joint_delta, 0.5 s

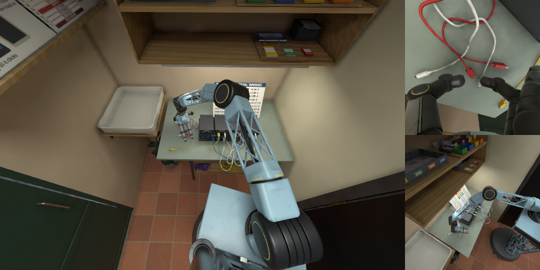R joints -26 76 33 66 -33 52 -165, 625 580 38, -14 4 -99, -70 -71 8, 30, tips 0 -27 158, 30 122 160, 0 26 160, -30 125 157. Torso joints 701. Base. Camera 8 224 999, 53 16 -83, 28 -96 0

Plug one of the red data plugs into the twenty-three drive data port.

R494510494494498489511499t500500500i500504496m500500500r500500500 B500500500
